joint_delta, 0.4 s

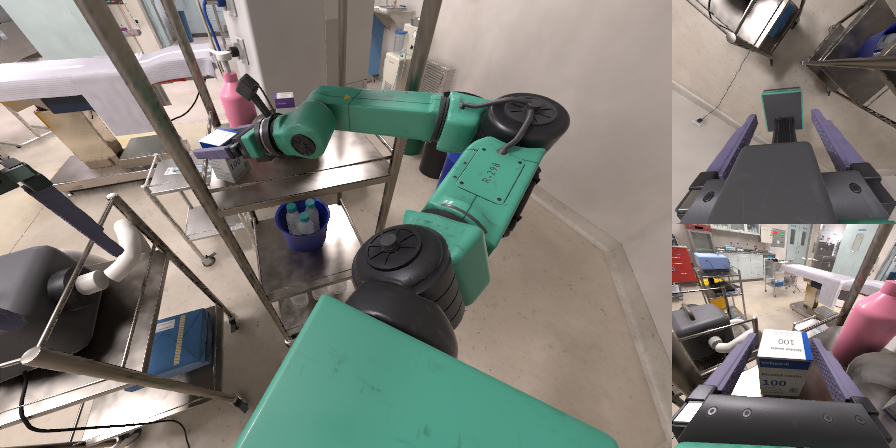R joints 60 115 -57 120 -91 14 14, 502 -343 74, 96 9 -28, 10 -100 0, 80. L joints 128 12 -86 88 127 -101 82, 388 -41 100, 0 0 -100, 0 -100 0, 80. Torso joints 721. Camera 88 -72 310, 30 -59 -75, -89 -46 0

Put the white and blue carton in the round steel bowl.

R500500498498504499495477 L500500500499500500499500
